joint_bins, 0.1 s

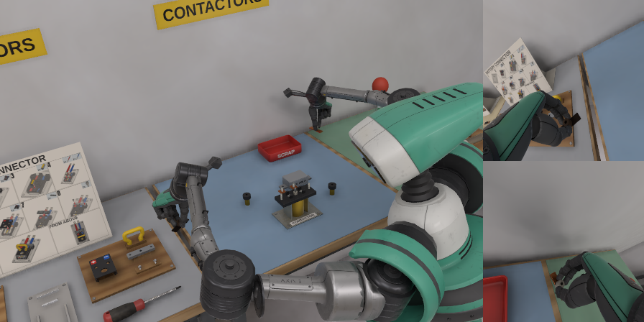R joints 126 52 -119 51 -107 73 -106, 667 -578 63, 1 0 -100, 32 -95 0, 8, tips 15 36 124, 24 59 125, 6 59 125, -10 41 60, -21 40 54. L joints 123 45 -95 89 76 -68 43, 675 180 122, 0 -1 -100, -100 7 0, 8, tips 16 -35 125, 23 -59 125, 7 -57 125, -10 -43 56, -22 -42 51. Torso joints 119. Base. Camera -110 856 896, 54 -67 -51, -81 -58 -9

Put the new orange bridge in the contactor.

139 138 129 153 123 132 123 0 128 128 128 128 128 128 128 128 128 128 128 128 128 128 128 128 128 128 128 128 128 128 0 128 128 128 128 128 128 128 128 128 128 128 128 128 128 128 128 128 128 128
